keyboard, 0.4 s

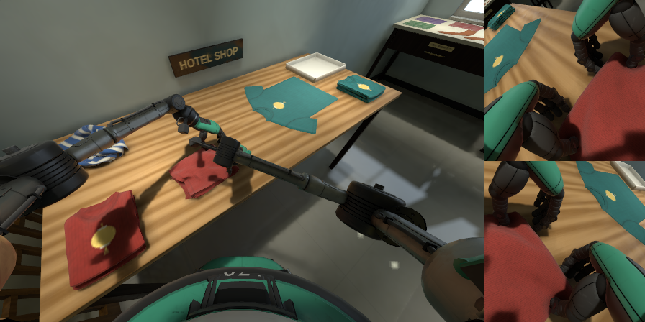R -35 501 351, -10 99 -2, 34 6 94, 39, tips 15 20 124, 21 74 125, 4 73 125, -13 75 122, -28 77 109. L -117 498 445, -2 100 -9, -95 -5 -30, 40, tips 15 -19 124, 21 -74 125, 4 -74 125, -12 -75 122, -27 -77 109. Base. Head 0 48. Camera 1322, 0 80 60, 100 0 0

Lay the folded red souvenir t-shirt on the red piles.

R> f3 x1 L> f2 s1 x1 thumb 0 -1 0
